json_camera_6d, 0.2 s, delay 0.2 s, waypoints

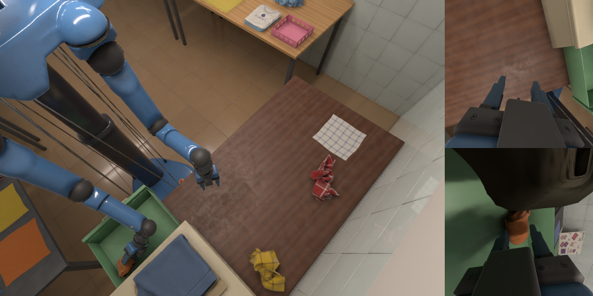R -439 524 1076, -51 78 36, -50 7 -86, 46. L -53 164 1022, 12 56 82, -97 25 -3, 56. Base. Camera 1232, -8 -42 -90
{"right": {"position": [-0.439, 0.524, 1.076], "rotation": [0.698, 0.624, -0.351, -0.500, 0.074, -0.863], "gripper": 0.046}, "left": {"position": [-0.053, 0.164, 1.022], "rotation": [0.220, 0.788, -0.576, -0.968, 0.248, -0.031], "gripper": 0.056}, "base": [0.000, 0.000, 0.000]}

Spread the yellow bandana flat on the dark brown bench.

{"right": {"position": [-0.422, 0.490, 1.062], "rotation": [0.700, 0.619, -0.357, -0.549, 0.147, -0.823], "gripper": 0.046}, "left": {"position": [-0.054, 0.164, 1.022], "rotation": [0.220, 0.787, -0.576, -0.968, 0.248, -0.031], "gripper": 0.056}, "base": [0.000, 0.000, 0.000]}
